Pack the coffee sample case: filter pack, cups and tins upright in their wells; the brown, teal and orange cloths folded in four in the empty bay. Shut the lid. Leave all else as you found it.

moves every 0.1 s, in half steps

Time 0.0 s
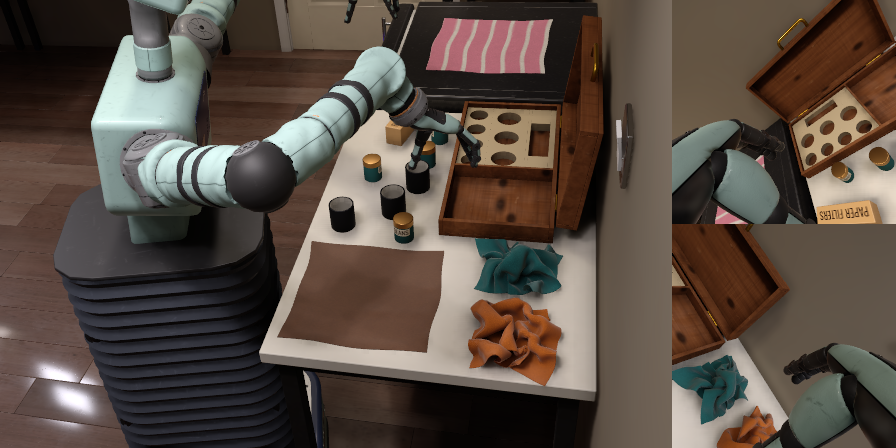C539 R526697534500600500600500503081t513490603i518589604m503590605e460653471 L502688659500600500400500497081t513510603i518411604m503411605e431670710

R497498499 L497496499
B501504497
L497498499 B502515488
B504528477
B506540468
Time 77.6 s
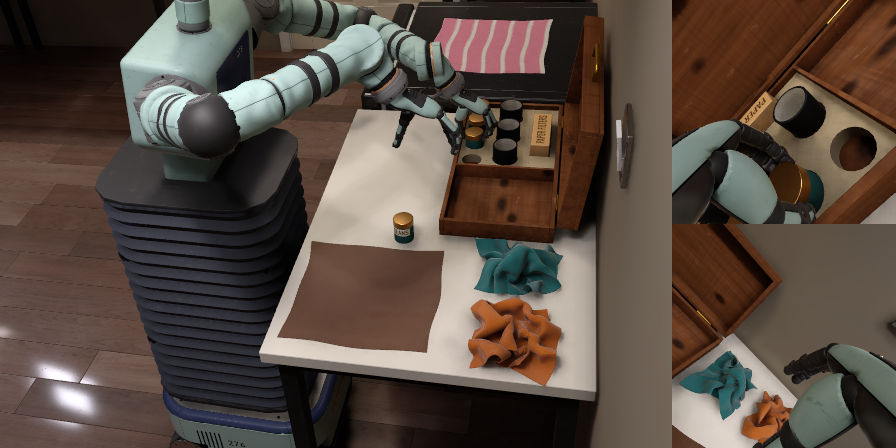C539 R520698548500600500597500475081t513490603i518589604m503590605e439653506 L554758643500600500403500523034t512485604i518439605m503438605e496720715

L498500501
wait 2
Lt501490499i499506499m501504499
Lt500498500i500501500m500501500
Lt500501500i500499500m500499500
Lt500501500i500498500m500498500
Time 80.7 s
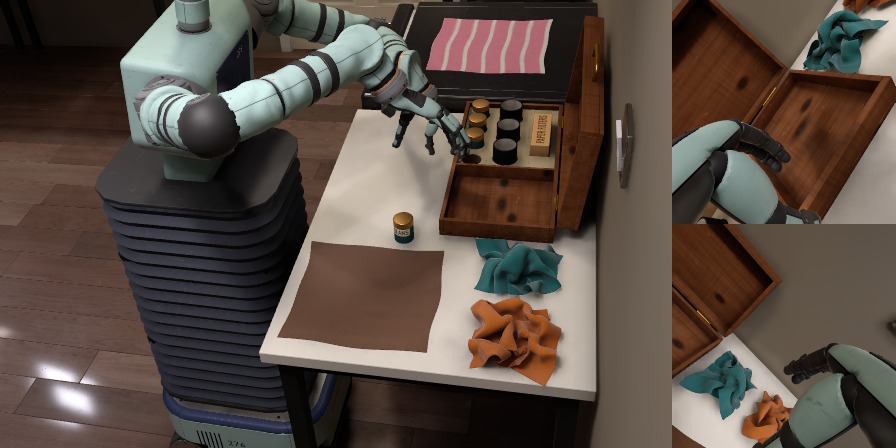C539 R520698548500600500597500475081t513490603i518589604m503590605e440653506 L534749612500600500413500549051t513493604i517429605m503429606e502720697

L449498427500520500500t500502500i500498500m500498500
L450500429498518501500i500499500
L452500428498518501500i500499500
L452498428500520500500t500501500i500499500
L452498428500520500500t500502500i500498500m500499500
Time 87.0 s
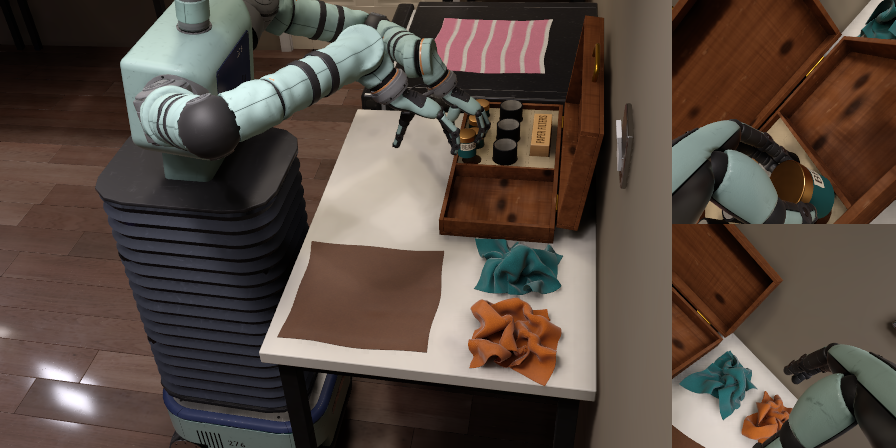C539 R520698548500600500597500475081t513490603i518589604m503590605e439653506 L549747626500600499403500525034t513486605i518439605m504439605e502718702

L515520524
L505518511
L500512504
hold
hold
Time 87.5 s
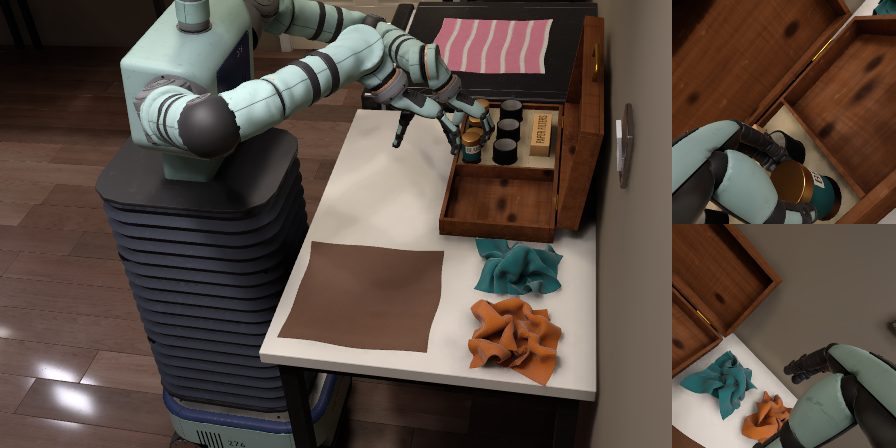C539 R520698548500600500597500475081t513490603i518589604m503590605e439653506 L551751629500600500403500523034t513486605i518439605m504439605e501720704

hold
hold
hold
L497496499
hold
L497496499
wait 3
L498500501
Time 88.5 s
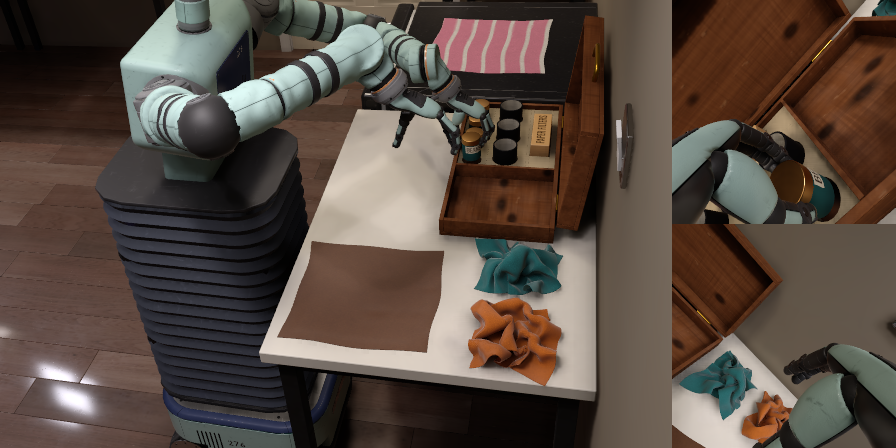C539 R520698548500600500597500475081t513490603i518589604m503590605e439653506 L551751629500600500403500523034t513486605i518439605m504439605e501720703

L498502501
L496502502
L496504502
L498506501
L498506501
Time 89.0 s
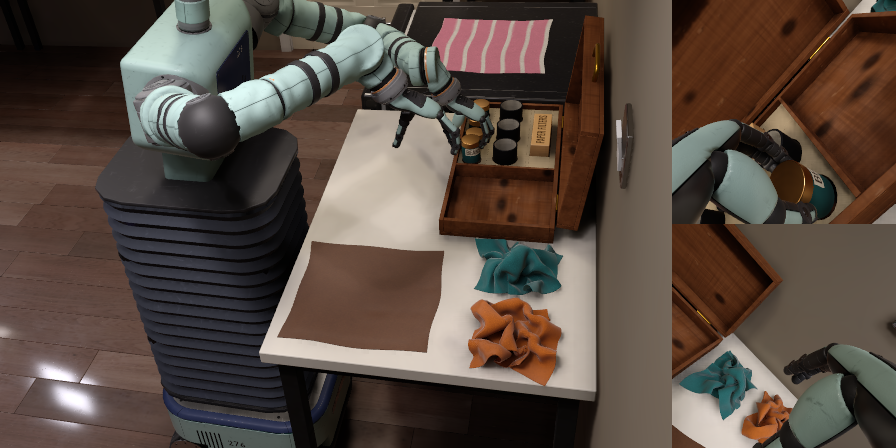C539 R520698548500600500597500475081t513490603i518589604m503590605e439653506 L551753629500600500403500523034t513486605i518439605m504439605e500721703

L498506501
L498508501
L497508499
L497508499
L498508501
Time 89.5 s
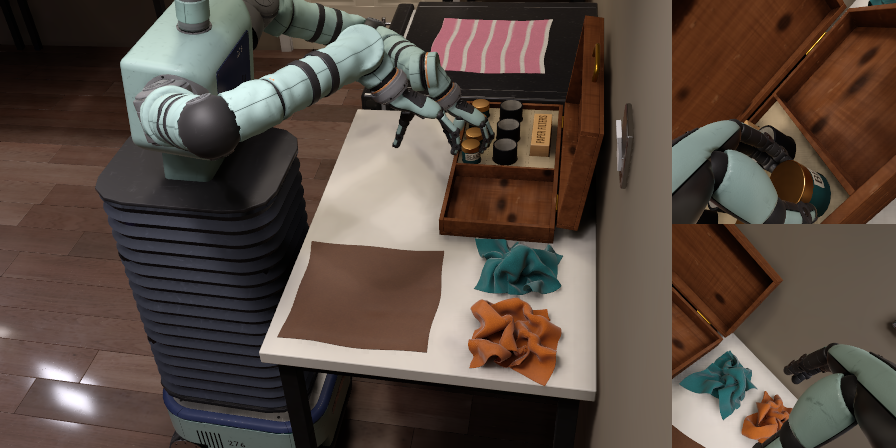C539 R520698548500600500597500475081t513490603i518589604m503590605e439653506 L551756629500600500403500523034t513486605i518439605m504439605e499722703

L498508501
L498506501
L498504501
L498502501
hold
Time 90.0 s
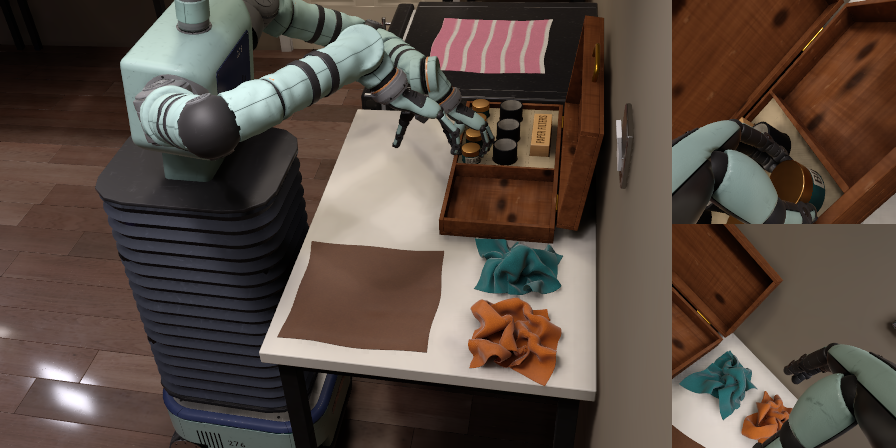C539 R520697548500600500597500475081t513490603i518589604m503590605e439653506 L551758629500600500403500523034t513486605i518439605m504439605e499723703

hold
hold
Lt501490499i499506499m500503500
Lt500499500i500501500m500501500
Lt500501500i500499500m500499500
Lt500502500i500499500m500498500
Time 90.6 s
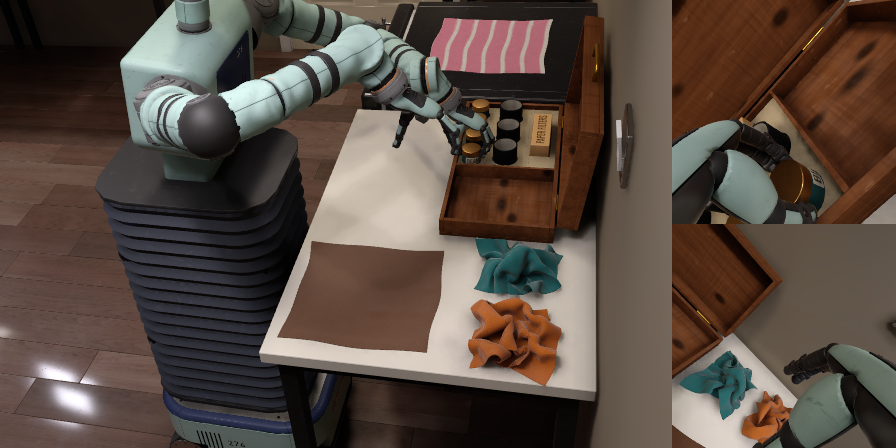C539 R520698548500600500597500475081t513490603i518589604m503590605e439653506 L551759629500600500403500523036t513486605i518437605m504437606e499723703

Lt500503500i500498500m500498500
Lt500504500i500498500m500498500
Lt500506500i500495500m500495500
Lt500507500i500495500
Lt500508500i500497500m500495500
Lt499508500
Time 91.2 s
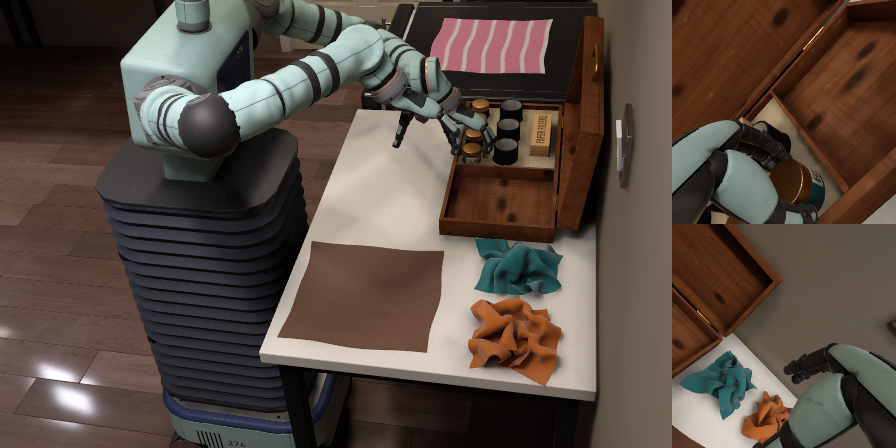C539 R520698548500600500597500475081t513490603i518589604m503590605e439653506 L551759629501600500403501523042t513487604i518431605m503432606e499723703

Lt499509500m500497499
L496498502
Lt499510500
Lt499511500
Lt499512500
hold
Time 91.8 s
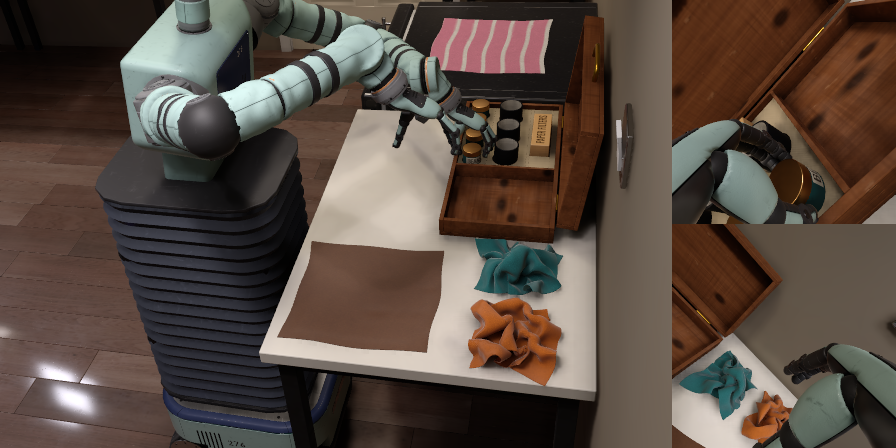C539 R520698548500600500597500475081t513490603i518589604m503590605e439653506 L551758629501600500403501523043t513487604i518431605m503432605e499723703

Lt499513499m500498501
L496494502t499513499
L496488502t499514499
L498474501t500499500e509482500
L498462501t500493501m500501500
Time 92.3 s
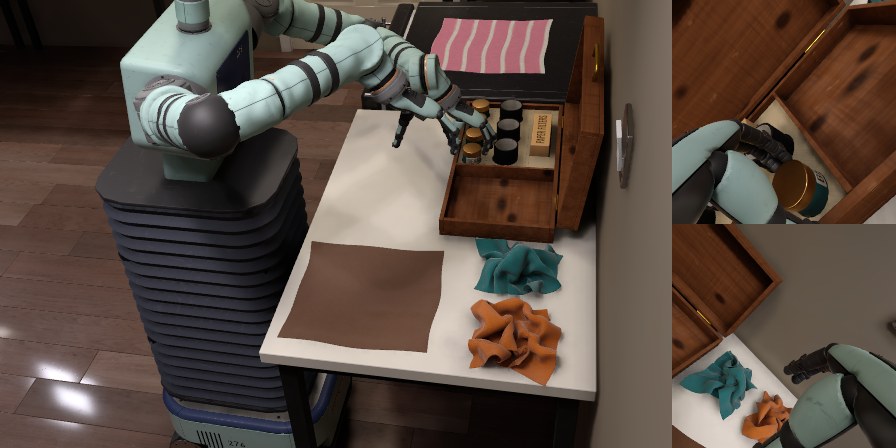C539 R520697548500600500597500475081t513490603i518589604m503590605e439653506 L551756629501600500403501523056t512499604i518431605m503430606e500721704

L496456500t500491501
L493454499
L479454495i500501500m500502500
L461460491i500502500
L445468485t501494499i499506499m500503499
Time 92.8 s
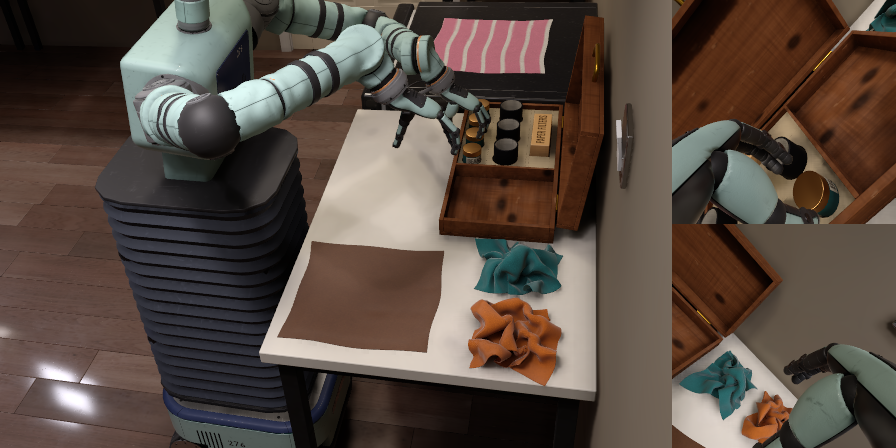C539 R520698548500600500597500475081t513490603i518589604m503590605e439653506 L548746628501600500403501523046t512490605i518432605m503432606e502717704

L435480482t500498500i500501500m500501500
L429486480501500502500t500496500i500503500m500503500
L429488480t500500501i500499500m500501500
L438490485t500499500
L456492489i500499500
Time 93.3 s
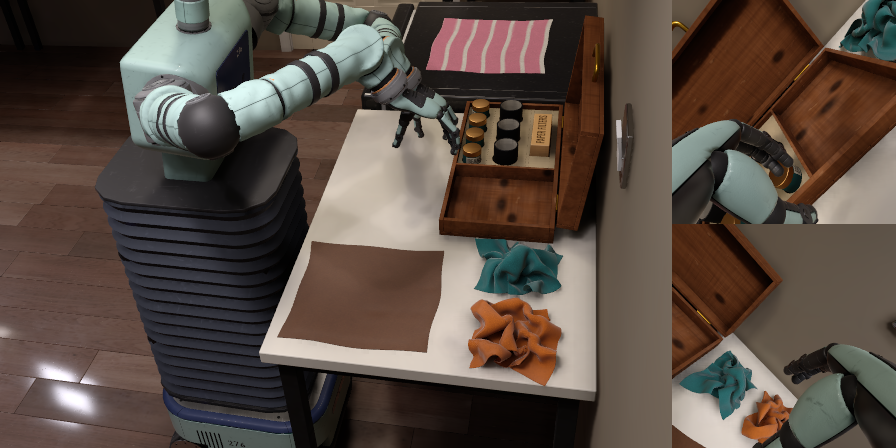C539 R520698548500600500597500475081t513490603i518589604m503590605e439653506 L529741623501600500403501523040t513487605i518435605m503434605e503716701

L472494494
L487496497
Lt500501500
hold
hold
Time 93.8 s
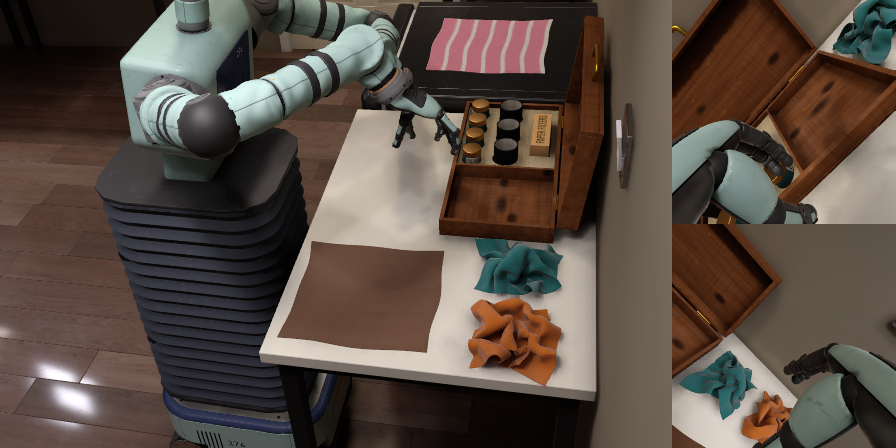C539 R520698548500600500597500475081t513490603i518589604m503590605e440653506 L525741622500600500403500523040t513487605i518434605m503434605e503716700

B500497500
B499489500
B497477501
B496464501
B495454501
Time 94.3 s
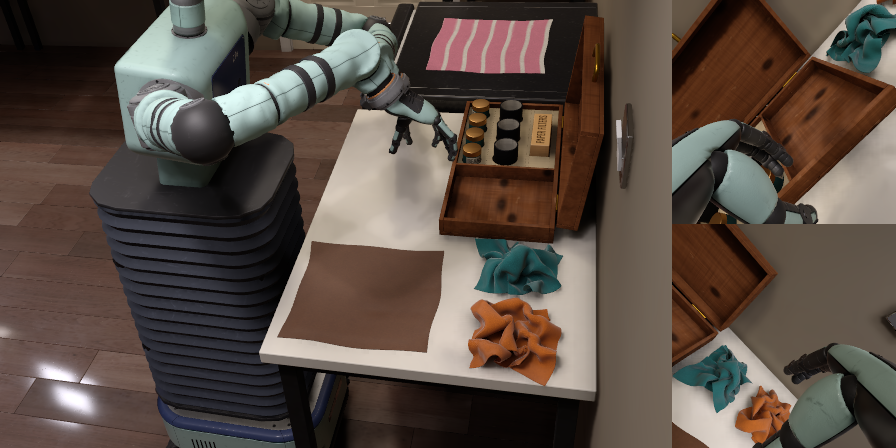C539 R517697541500600499597500475081t513490603i518589604m503590605e436653496 L522741614500600499403500523040t513487605i518434605m503434605e500716690

B494446501
L496496497 B494441501
B494439501
B494441501
B494446501
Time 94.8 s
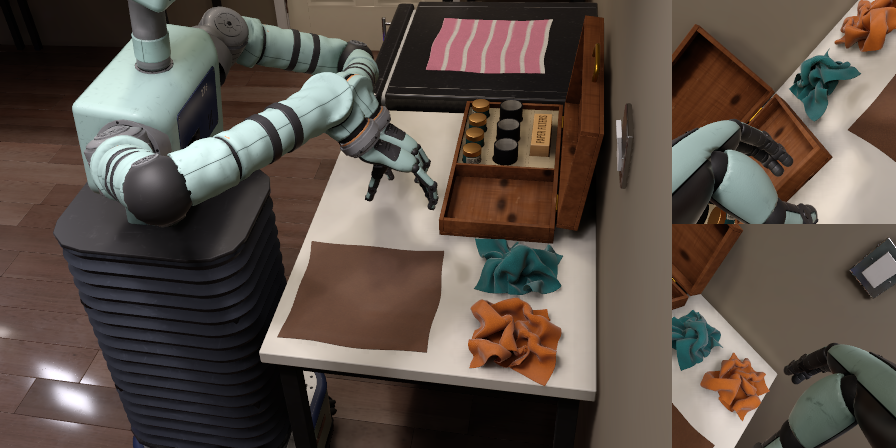C539 R506698509500600500597500476081t513490603i518589604m503590605e426653467 L511740583500600500403500523040t513487605i518434605m503434605e489716661

B495452501
B496461501
B497473501
B498486500
hold
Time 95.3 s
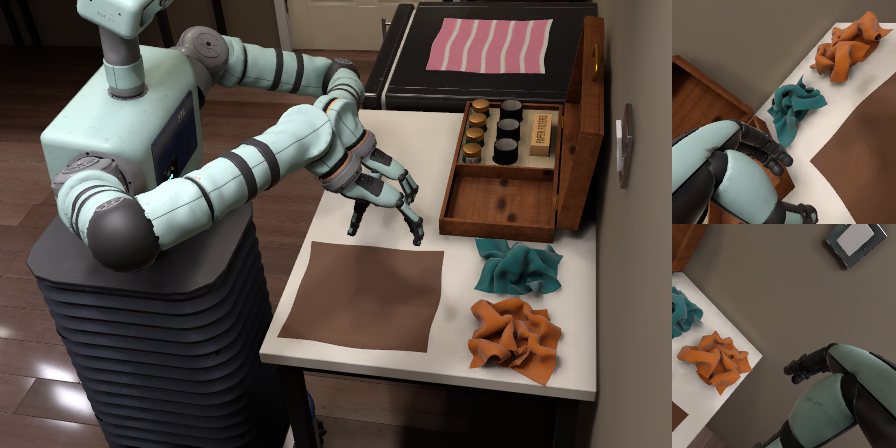C539 R500698491500600501597500476081t513490603i518589604m503590605e420653450 L504740565500600501403500522040t513487605i518434605m503434605e482716644

hold
hold
hold
hold
hold
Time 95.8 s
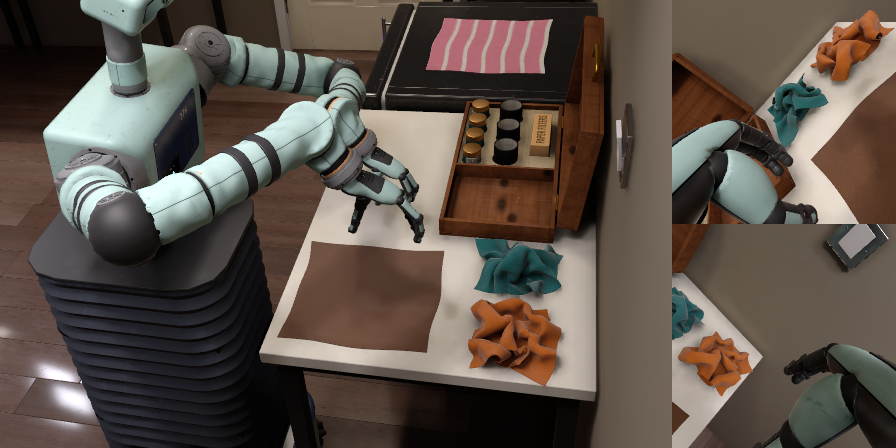C539 R500698492500600500597500476081t513490603i518589604m503590605e420653449 L504740566500600500403500522040t513487605i518434605m503434605e482716644

hold
hold
hold
R496498502
R495508503t500501500i500499500m500499500 L496500500
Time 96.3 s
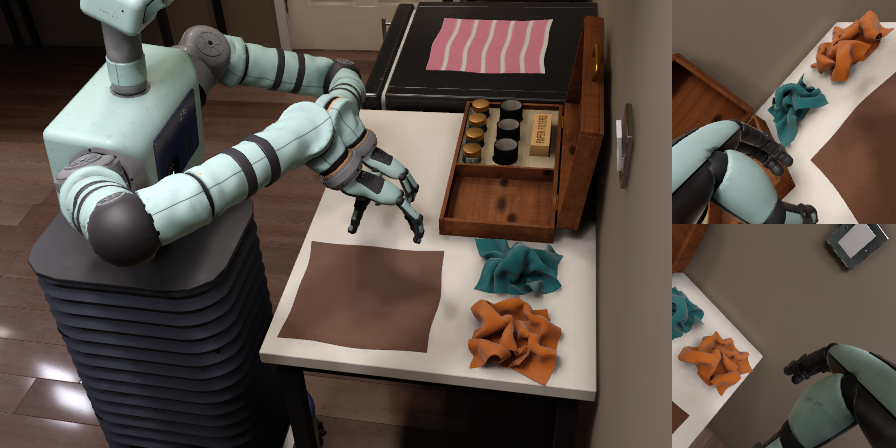C539 R500698492500600500597500476081t513490603i518589604m503590605e420653449 L505740566500600500403500522040t513487605i518434605m503434605e482716644

R490520507t500502501i500498501m500497500 L495502498
R486536512t500504501i500498501m500498500 L493506499
R482548514t500505501i500495501m500498500 L492510502
R480556515t500504501i500498501 L490512503
R480558517t500508502i500496501m500498500 L489512501
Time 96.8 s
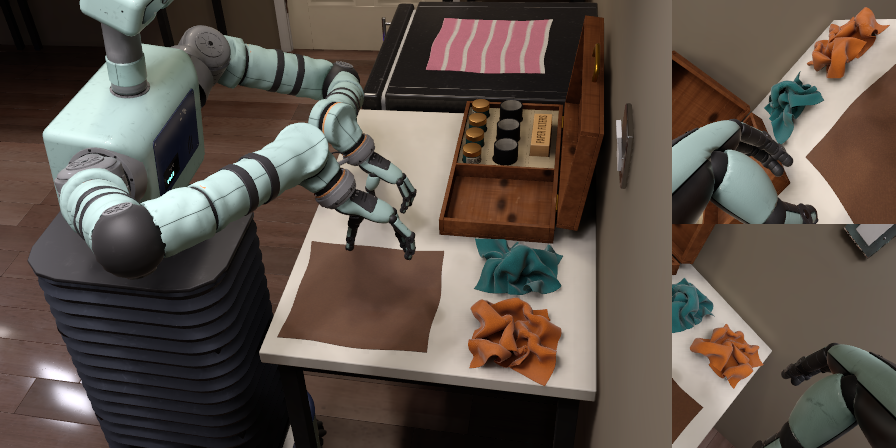C539 R496709495500600500597500476077t513495605i518583606m503587605e420657448 L503743566500600500403500522040t513487605i518434605m503434605e481718644

R480558517t500502500i500503499m500498500 L490512498
R479558515t500503500i500497499m500495500 L490512498
R479558515500498500500t500501499i500496499m500495500 L491512500500502500500
R480558517t500502499i500493499m500495500 L491510500
R480558517t500503499i500499499m500495500 L489510501
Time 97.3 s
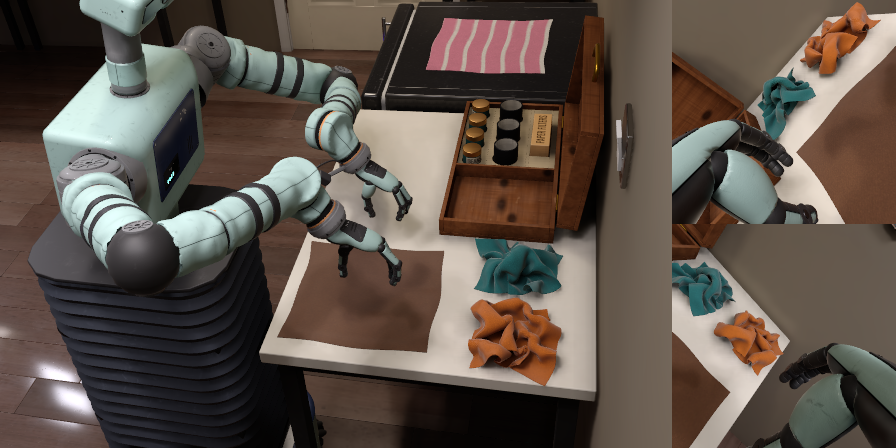C539 R491726499500600500597500477067t513500605i518577606m503581605e424664447 L501747566500600500403500523040t513487605i518434605m503434605e480721644

R479558515t500504500i500497500m500495500 L489512501
R480554515t500506500i500496500m500495500 L491512500
R481552516t500506500m500495500 L490512498
R480558517t500505500i500496500m500495500 L486518498
R479562520t500505500i500496500m500495500 L484524499
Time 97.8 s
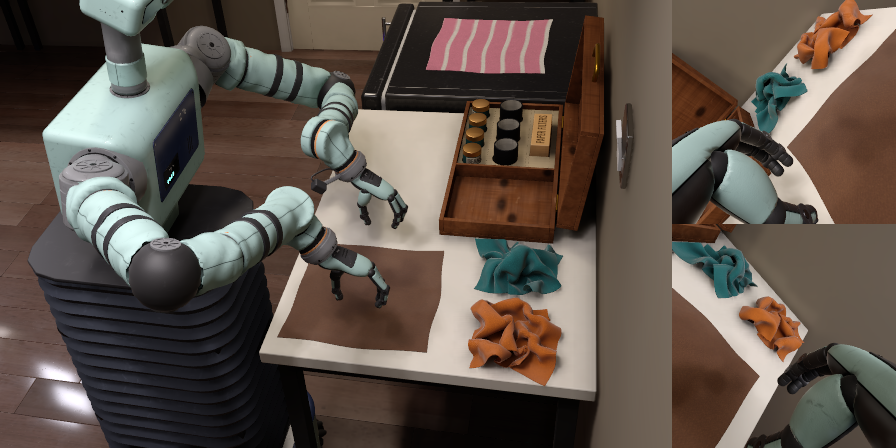C539 R486743504500600500597500477053t513507604i517572606m504574605e429672448 L498752565500600500403500523040t513487605i518434605m503434605e478724644

R481552516t500505500i500496500m500495500 L487522500
R487538514i500496500m500495500e525496519 L488516499
R489534522502498499500t500504500m500498500e552434554 L488514499
R489528514t500511499i500493499m500496499e568386593 L489514501e496508500
R495512498498502501500t500502500i500498500m500499500e547404584 L492520502e492512502
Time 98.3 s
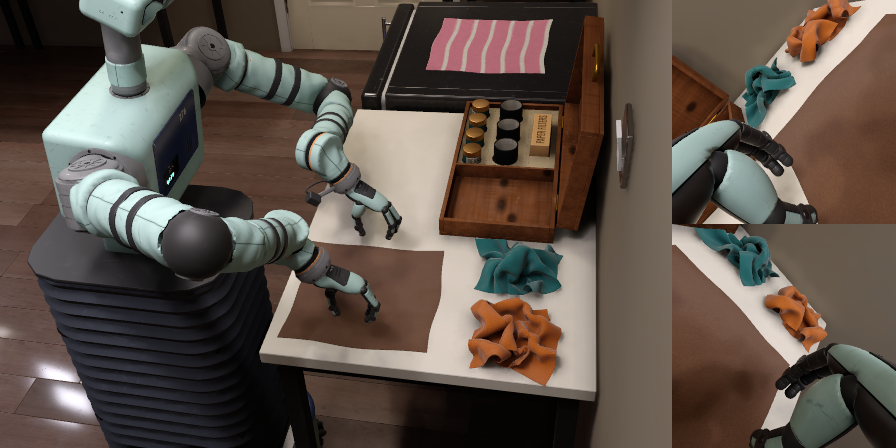C539 R483756508501600501598499478040t513514604i517566605m504568605e440663460 L495758565500600500403500523040t513487605i518434605m503434605e476727644

Rt500508499i500494499m500495499e518456540 L491522500
Rt500496500i500502500m500499500 L492514497
hold
R498498496m500501501
hold
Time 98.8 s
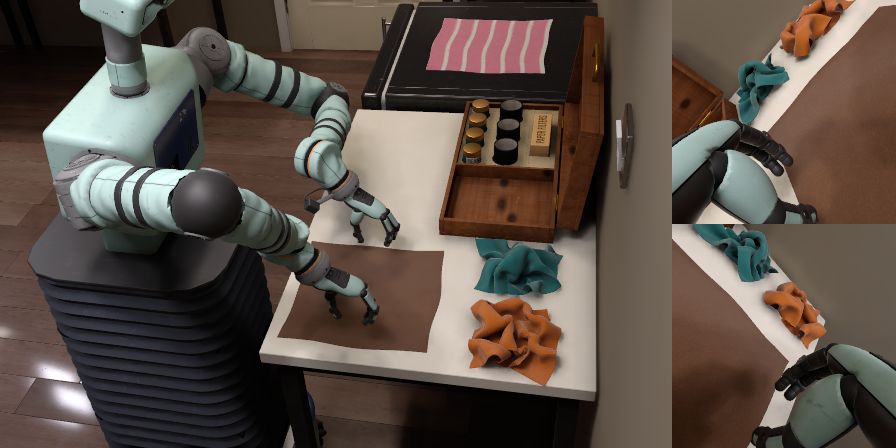C539 R483756507500600500597500477039t513514604i517565605m504565605e442657465 L494762564500600500403500523040t513487605i518434605m503434605e475729644

hold
hold
R496496502
R495494503
hold
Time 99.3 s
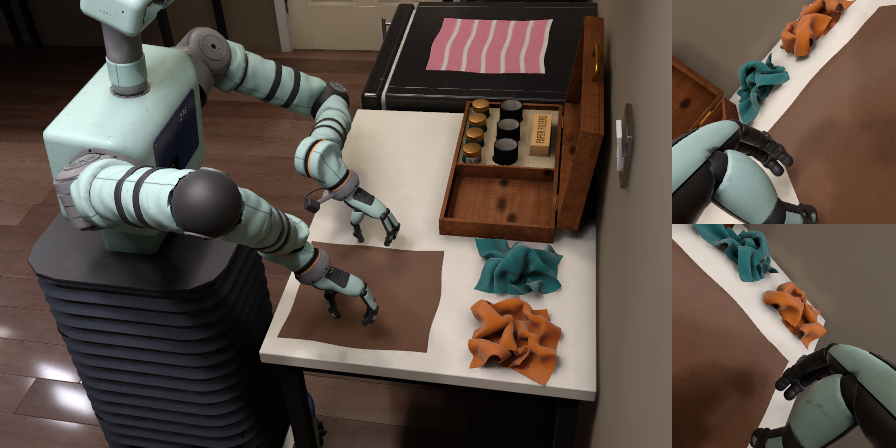C539 R482756507500600500597500477040t513513604i517566605m504566605e442657465 L495761565500600500403500523040t513487605i518434605m503434605e474729644

hold
hold
R496498502501500502500
R491502505505504504500
R483508511514512509500e501506497
R473514518522518513500e501510497
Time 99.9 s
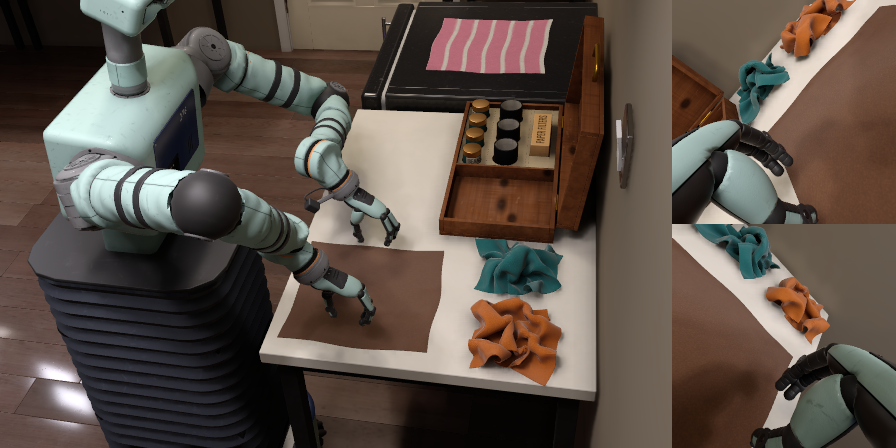C539 R481757509496600505596505473040t513513604i517566605m504566605e442658465 L495761565500600500403500523040t513487605i518434605m503434605e475729644

R464518527531526520500e499518489
R456520536539536527500e500524487 L498496501
R447518545546544533500e498522487
R442516554551554539500e496528484
R445506564557566545500e493532481
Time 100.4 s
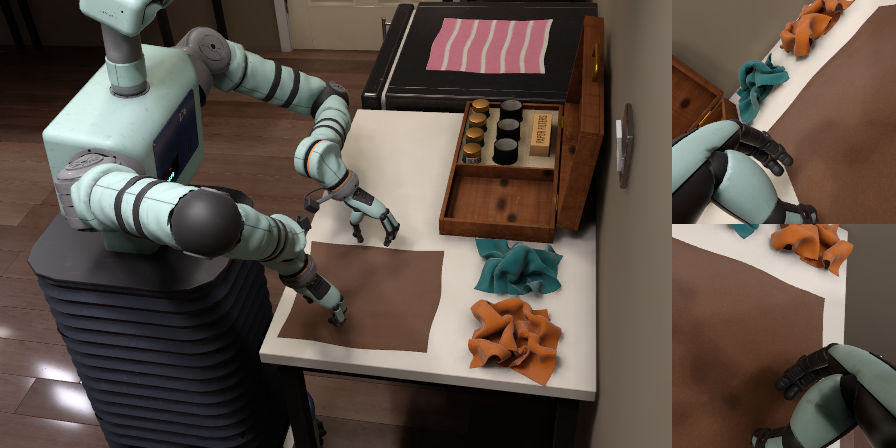C539 R468762521481586547574544449040t513513604i517566605m504566605e442664461 L494761565500600500403500523040t513487605i518434605m503434605e475729644

R447496572563574553500e492532480 Le498498501
R450484577566584558500e489536479
R462472576568594566500e485542476
R480456571570600574500e483534475
R497450564569606582500e481542476
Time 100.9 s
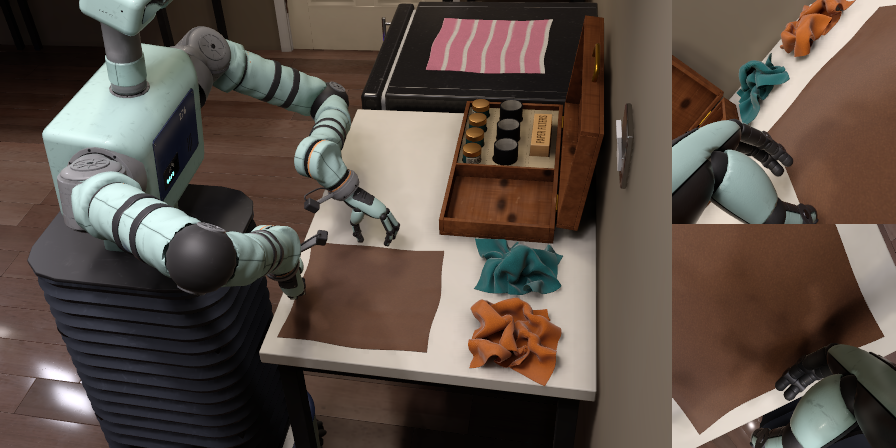C539 R458755543510533594487594469040t513513604i517566605m504566605e438673455 L494761565500600500403500523040t513487605i518434605m503434605e474729644

R517446550570610588500e476546474
R533448533571614594500
R547456512571614599500
R557464493571614599500
R566472475572612596500
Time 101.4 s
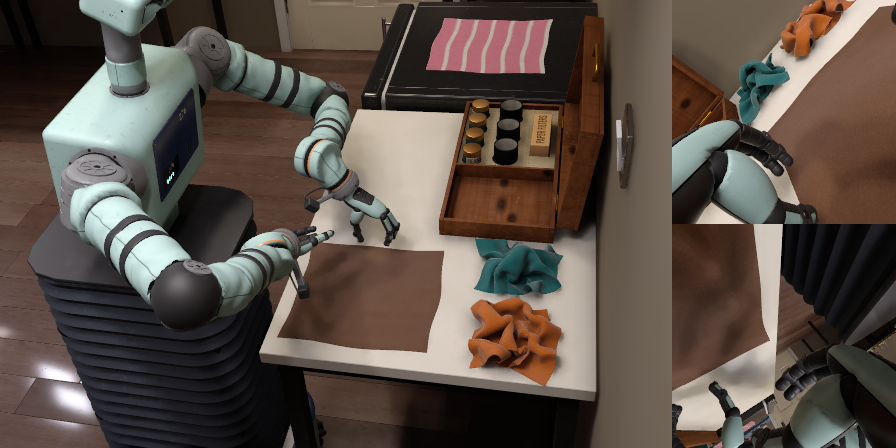C539 R472743548581524554441536572040t513513604i517566605m504566605e432683449 L494761565500600500403500523040t513487605i518434605m503434605e474729644

R570480462572610589500e473546482
R570488448571606578500e478542489
R564494440566602567500
R555500436561598561500
R541506436554594553500
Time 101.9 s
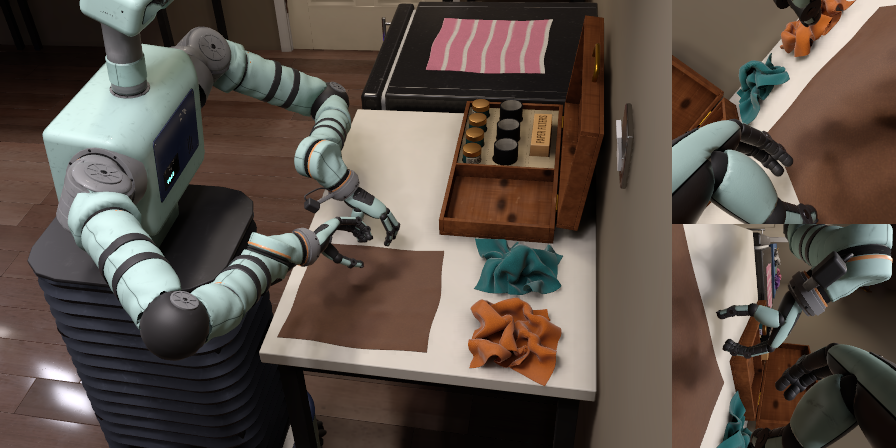C539 R490742532572569501535462586040t513513604i517566605m504566605e426694446 L494761565500600500403500523040t513487605i518434605m503434605e474729644

R527510439547588548500
R511514443539580545500
R498518447534572544500e496528505
R485518454527566540500e496530505
R477516460520558535500e496526505
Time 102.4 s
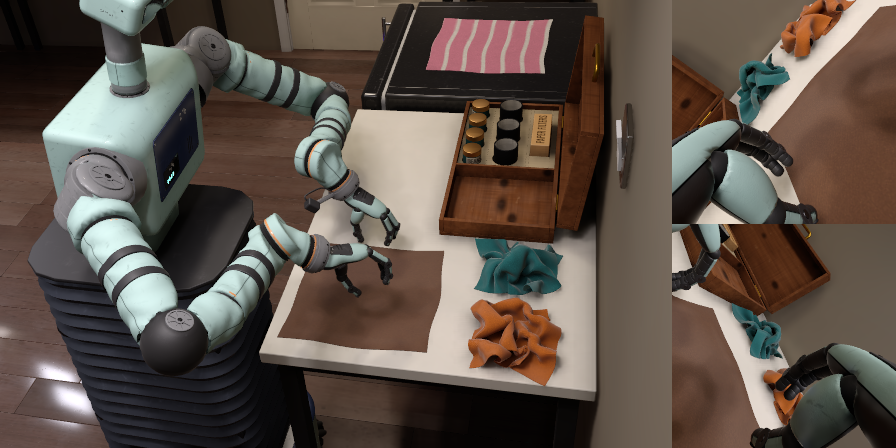C539 R491748516531595493593471521040t513513604i517566605m504566605e424702447 L494761565500600500403500523040t513487605i518434605m503434605e474729644

R475514468516548530500e497522504
R476510474514540527500e497518504
R476508479510534524500e497518504
R478504484506526520500e500512504
R481502489504518516500e502508504
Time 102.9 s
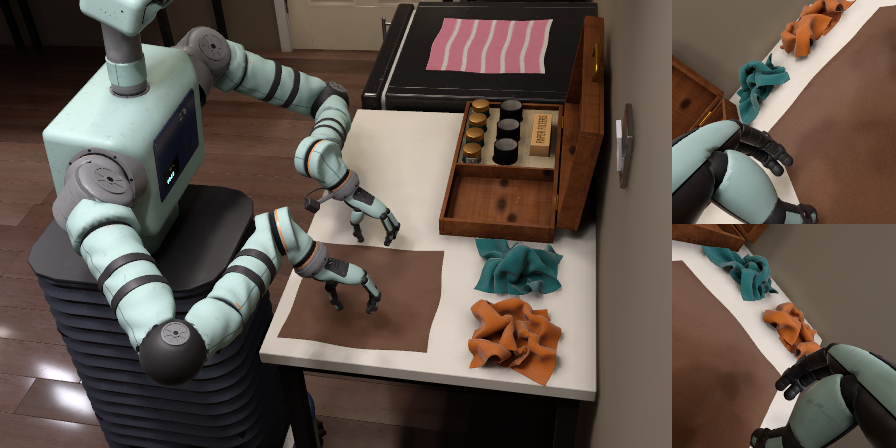C539 R484752509505600499598495483040t513513604i517566605m504566605e423706447 L495761565500600500403500523040t513487605i518434605m503434605e474729644

R486500494503512510500e501506502
R492498497500506504500e501504502
R496496500499502503500
hold
hold
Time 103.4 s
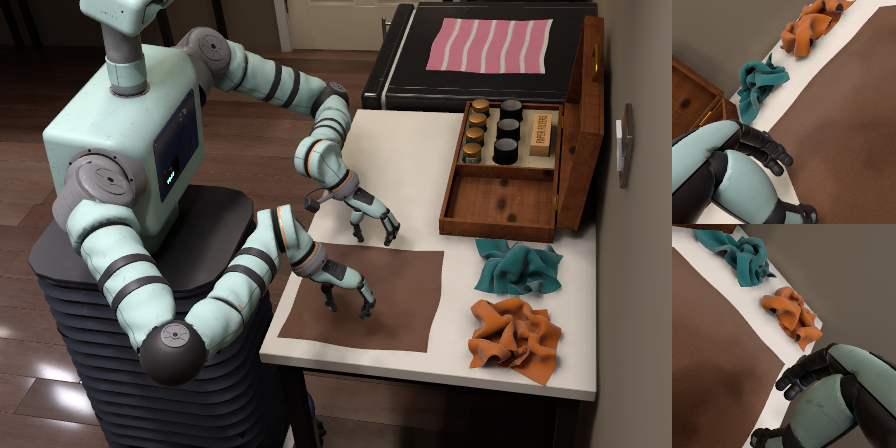C539 R482752508500600500597500477040t513513604i517566605m504566605e423707447 L494761565500600500403500523040t513487605i518434605m503434605e474729644

R499498503
R498504501 L498500501
R498512501 L498502501
R498522501 L498506501
R500528500 L498510501
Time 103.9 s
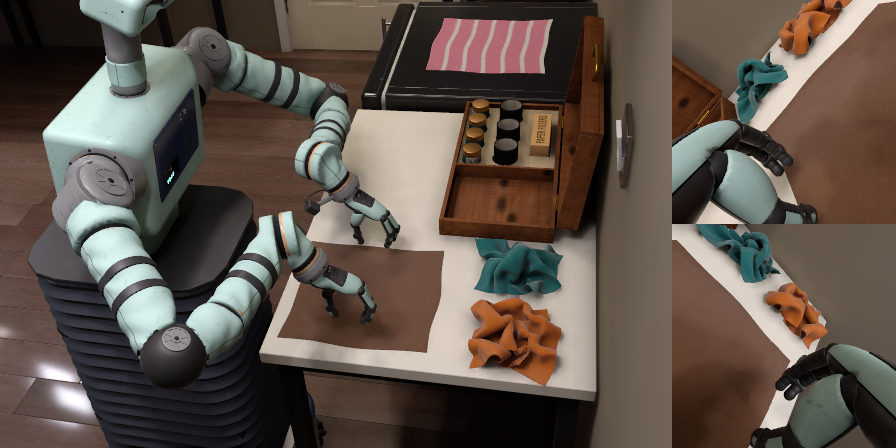C539 R482756508500600500597500477040t513513604i517566605m504566605e422709448 L494763565500600500403500523040t513487605i518434605m503434605e474730644

R499532498 L498512501
R497534499 L496512502
R497532499501500497500 L496510500
R498530501 L497510499
R498522501 L498508501
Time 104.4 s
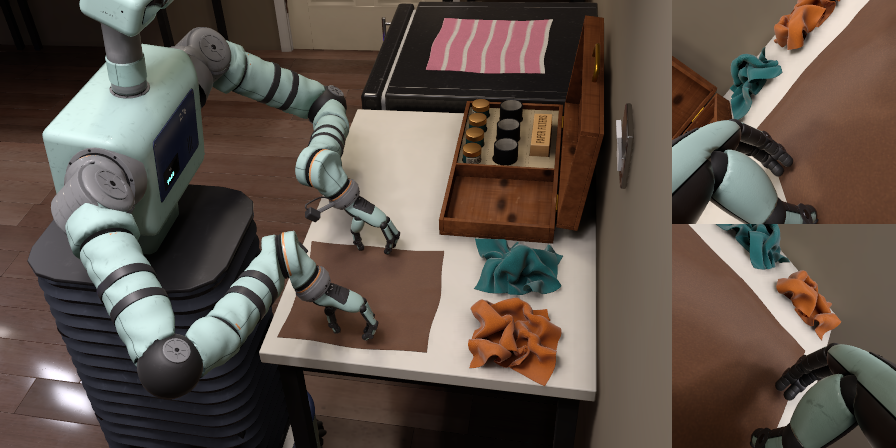C539 R482765507500600500597500477040t513513604i517566605m504566605e420715449 L494767564500600500403500523040t513487605i518434605m503434605e473731644

R499514498 L498504501
hold
hold
hold
R498498501
R498500501 L498498501
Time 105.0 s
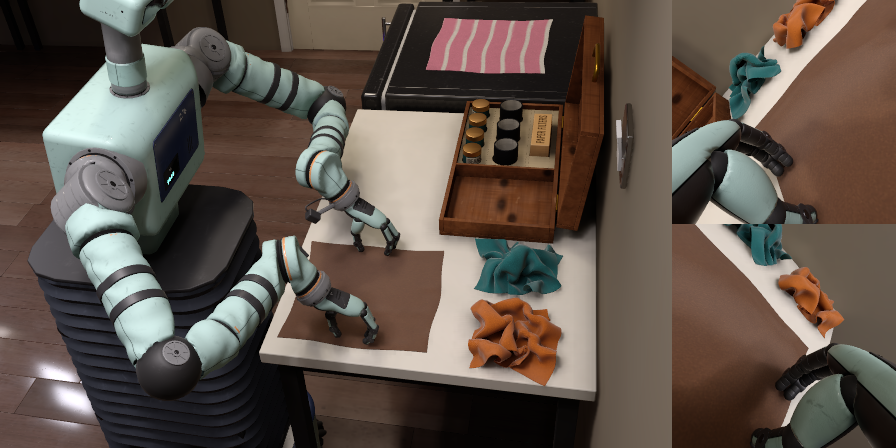C539 R482768507501600500597499477040t513513604i517566605m504566605e419716449 L494767564500600500403500523040t513487605i518434605m503434605e473732645

hold
hold
R499498503 L498498501
R499500503 L498500501
hold
hold
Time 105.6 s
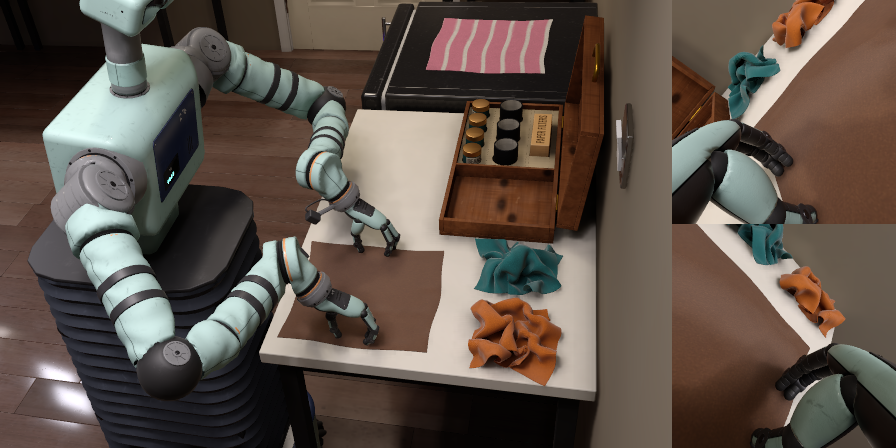C539 R482768507501600500597499477040t513513604i517566605m504566605e419716449 L494768564500600500403500523040t513487605i518434605m503434605e472732645

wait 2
R498500501 L498500501
hold
R496500502 L499500503
R498502501
L498502501498500501500
hold
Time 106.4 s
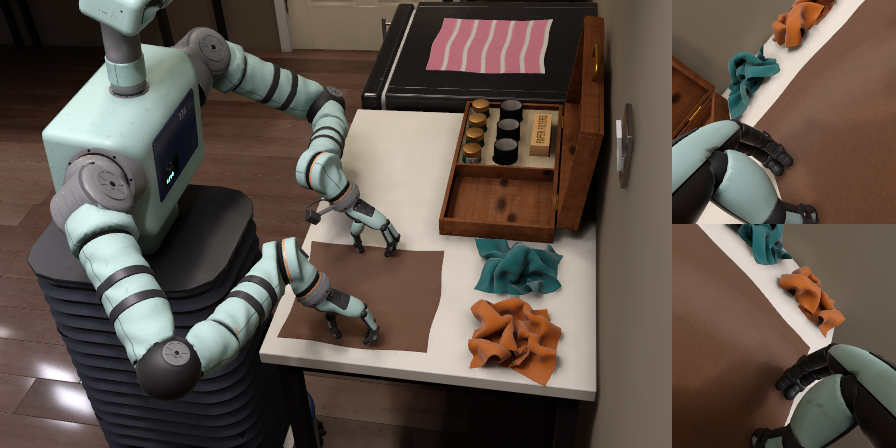C539 R482768507501600500597499477040t513513604i517566605m504566605e419717449 L494768564500600500403500523040t513487605i518434605m503434605e472732645

Rt500500501 L498502501500500500500
Rm499499500
hold
Lm500500501
hold
Rt500499500 L498500501
R497502499500502500500m501500500
hold
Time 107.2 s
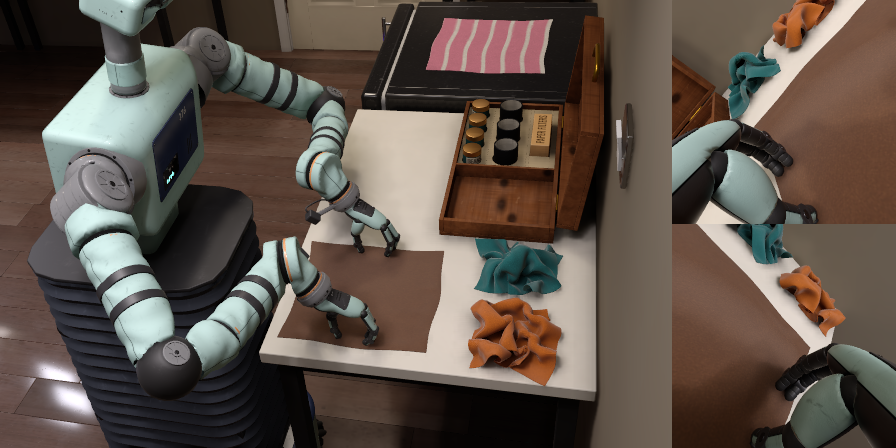C539 R482768507500600500597500476039t513514605i517566605m503565605e419717449 L494768564500600500403500523040t513487605i518434605m504435605e472732645

Lm500500501
Rt499499500 Lt500499500
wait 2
Rt500502500i500499500 L498502501t500497500i500502500m500502500
R498502501t500509499i500495500m500497500 Lt500491499i500506500m500504499
Rt501515497i500491499m500495499 Lt501485498i500509499m500506499
Rt501517496i500490498m500494499 Lt501486497i500509498m500506499
Rt501517496i500489498m500493499 Lt501488497i500509498m500506499
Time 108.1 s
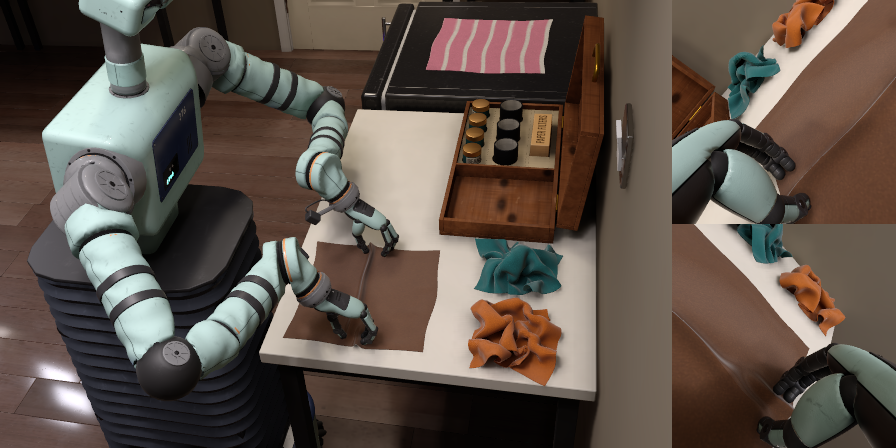C539 R482769507500600500597500476021t514526602i517558604m504561604e419717449 L494768564500600500403500523021t513475603i518442604m504440604e472732645

R498502501t500508498i500493499 Lt500496499i500504500
Rt500501500i500498500 Lt500501501i500501501
R496502502t499496502i500501501m500499501 Lt499504502i500499501m500501501
Rt499494502i500502501 L498500501t499504502i500498501
R498502501t499495502i500502501 L498502501m500501501
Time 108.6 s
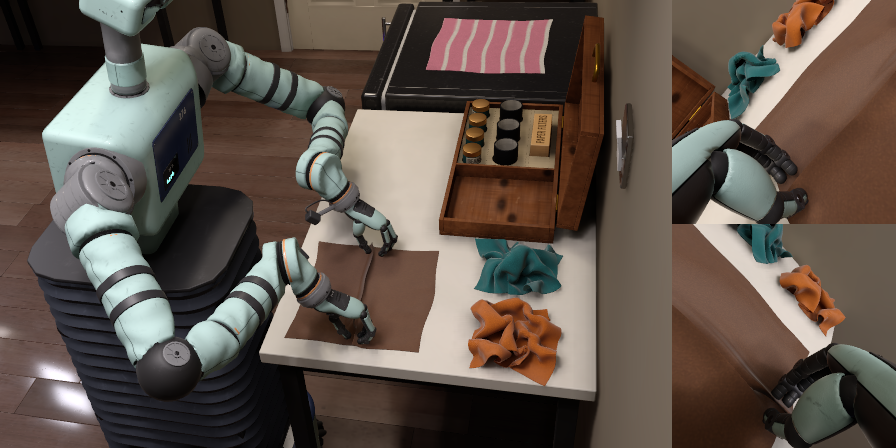C539 R482769507501600500597499476011t513530602i517553604m504556604e419717449 L494768564500600500403500523016t513473603i518446604m504444604e472732645

Rt500496502m500500501
Rt500496501i500502501 Li500499500
Rt500496501i500502501m500501501 Lt500503500
Rt500494501i500503501m500502501 Lt500505501i500497501m500499501
Rt500492501i500505501m500503501 Lt500506501i500496501m500497501
Rm500504501 L498502501t500506501i500496501
Rt500492501i501505501 Lt499506501i500496501m500497501
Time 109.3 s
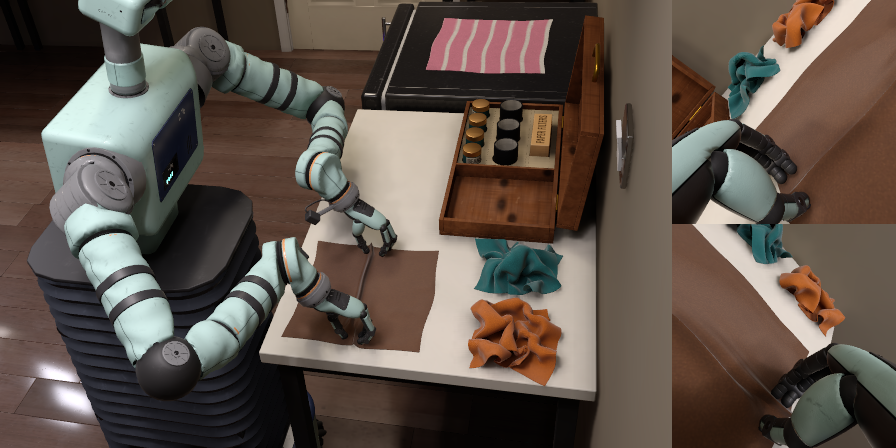C539 R482769507501600500597499476019t513524603i517555605m504556604e419717449 L494768564500600500403500523020t513476604i518444605m504444605e472732645

R500502500t500493501i501505501m499504501 Lt499506501i500496501m500497501
Rt500493502i501505501 L500502500i500495500m500496500
Ri500505501 Lt500505500
R498504501t500501500i500499500m500501500 L499502503t500501500i500499500m500500501
Rt501510498i500493498m500497499 Lt500496499i500503500m500501500
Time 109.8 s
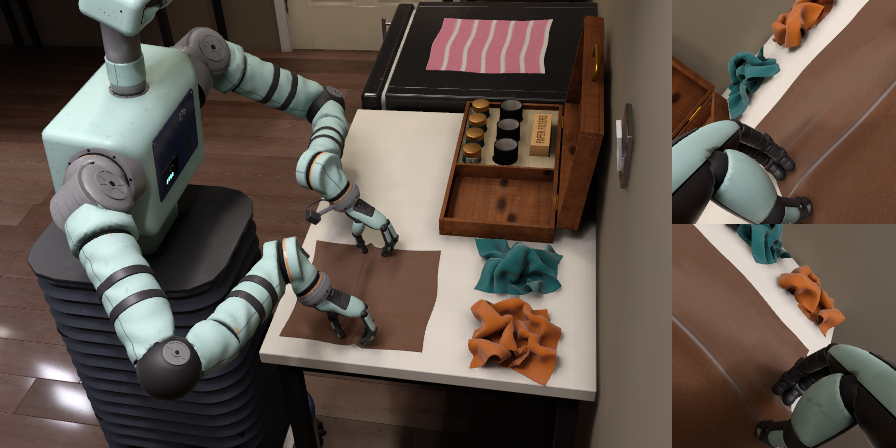C539 R482768507501600500597500476027t513520604i518560605m503559605e419717449 L494768564500600500403500523027t513480604i518441605m504440605e472732645

Rt501517496i499488497m500494499 Lt501489498i500508499m500504499
R498502501t502518495i499488497m500494499 Lt501481495i500512497m500506498
Rt502520492i499487496m501492498 L498500501t503476491i499516495m500508498
R498500501t501513495 Lt502480492i499513495m500507498
Rt501508497i500493498m500497500 L498500501t501489496i500508497m500505499
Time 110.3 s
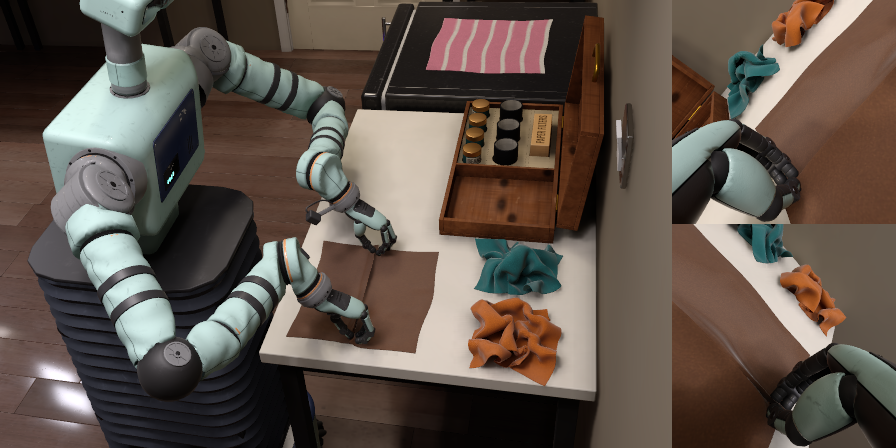C539 R482769507500600500597500476001t513536601i517549603m504551603e419717449 L494769565500600500403500523000t514463600i517451603m504449603e472732645

R498502501t501504499i500495499 Lt501494498i500506498m500502500
Rt501501500i500496500m500500501 L498502501t500499500i500504499m500501501
R498504501t500499501i500498500m500500501 Lt499501501i500503500m500500501
Rt500498501i501499500 Lt499504502i500501500m500499501
Rt500497501i501500500m500501501 L498504501t499505503i500500501
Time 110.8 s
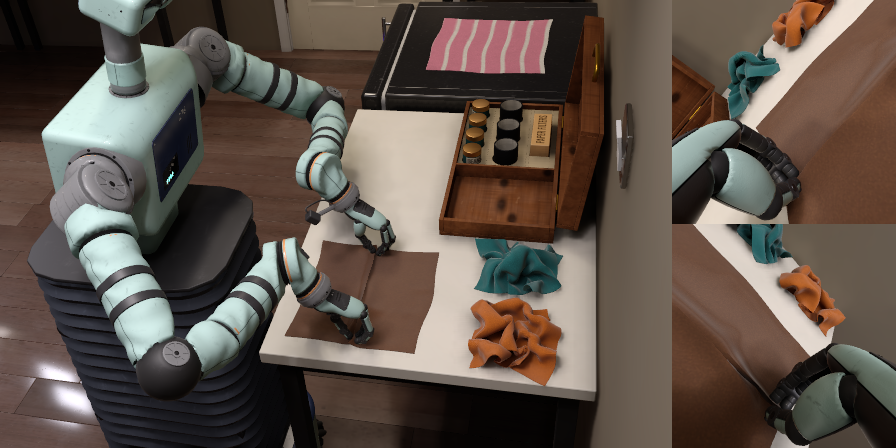C539 R482769507501600500597499476003t513534602i517548604m504550604e419717449 L494769565500600499403500523001t514463601i517451604m504449604e472732645

Rt500497501i500501501
Rt500496501i500502501 Lt499507502i500499501m500499501
Rt500495502i500504502m500503502 L498504501t499506502i500497501m500498501
R498504501t500502500i500500501m500500501 Lt500498500i500501500m500500501
Rt501509497i500496498m500498499 Lt501492498i500504499m500502500
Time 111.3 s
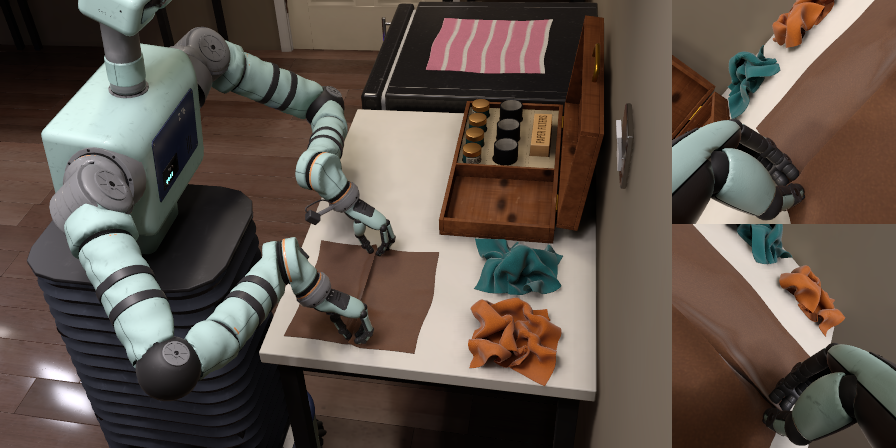C539 R482769507501600500597499476004t513532603i517548604m504550604e419717449 L494768565500600499403501523004t513467603i517451604m504449604e472732645

R498504501t501513495i500493497m500496499 Lt501490496i500506498m500503499
Rt502518492i499489495m500494498 Lt502484493i500510496m500505498
Rt503519491i499487495m500494498 L498502501t502484493i500511496m500505498
Rt503521490i499486494m500494498 Lt503479489i499514494m500507497
Rt503522488i500485493m500493497 Lt503478488i499515493m500507497
Rt504522488i500484493 Li498516493
